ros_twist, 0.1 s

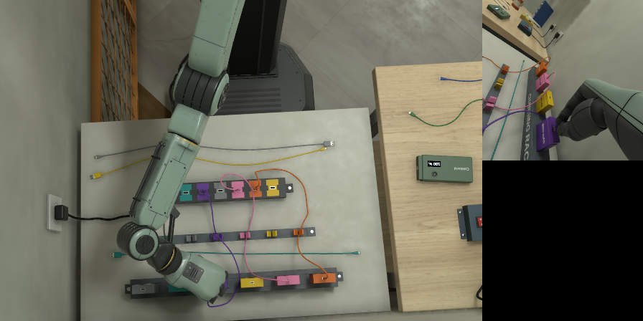R 720 -112 974, 26 14 -96, 46 85 25, 0, tips 12 47 149, 24 61 150, 8 54 76, -13 52 67. Base. Camera 686 -52 2269, -20 1 -98, 5 100 0

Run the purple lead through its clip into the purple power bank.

twist: {linear: {x: 0.003, y: 0.005, z: 0.000}, angular: {x: -0.03, y: -0.01, z: 0.19}}
gripper: {position: 0.000}
thumb: {thumb_x: -0.005, thumb_y: -0.012, thumb_z: 0.001}
index: {index_x: -0.006, index_y: 0.011, index_z: 0.000}
middle: {middle_x: 0.000, middle_y: 0.000, middle_z: 0.000}
ring: {ring_x: 0.000, ring_y: 0.000, ring_z: 0.000}
cmd_vel: {linear: {x: 0.000, y: 0.000}, angular: {z: 0.00}}
